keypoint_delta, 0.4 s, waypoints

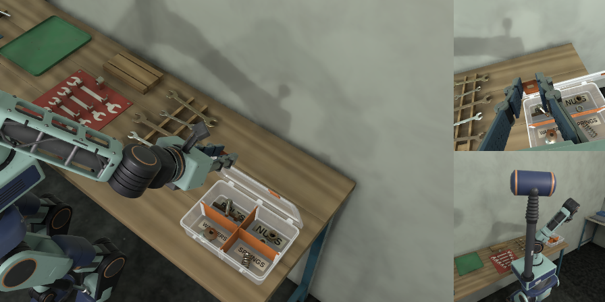R -11 806 623, 50 63 60, 77 -1 -63, 26. Base. Camera 1851, 0 79 62, 100 0 0

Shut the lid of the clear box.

R417641401527436526520436532 B500500500
